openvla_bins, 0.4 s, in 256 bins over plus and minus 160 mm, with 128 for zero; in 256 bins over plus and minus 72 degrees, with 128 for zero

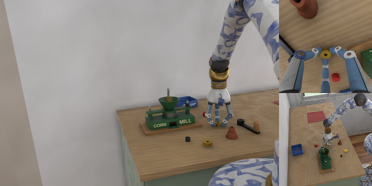R 330 123 893, 8 97 24, -72 -11 68, 26, tips 0 -21 147, 18 11 147, -18 10 148. Base. Camera 369, -8 -97 -23

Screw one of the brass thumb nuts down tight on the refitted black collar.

128 127 128 128 129 128 15 128 135 124 117 121 121 139 122 120 128 128 128
